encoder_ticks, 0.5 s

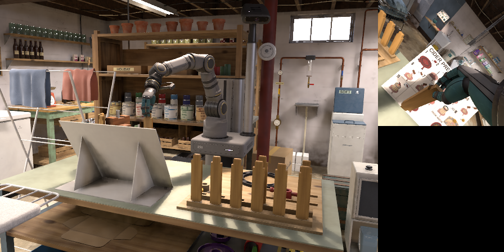R joints 14 19 -8 86 34 38 -45, 588 -127 285, 14 1 -99, 99 7 14, 7, tips 13 30 104, 19 50 105, 5 50 105. Torso joints 584. Base. Camera 1742 509 461, -92 -36 -17, -37 93 1
2212,2262,1959,3026,2436,2476,1532,7,13,30,104,19,50,105,5,50,105,584,0,0,2048

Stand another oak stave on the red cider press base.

2454,2450,1953,2732,2543,2719,1337,0,14,43,100,19,45,103,5,46,102,584,0,0,2048
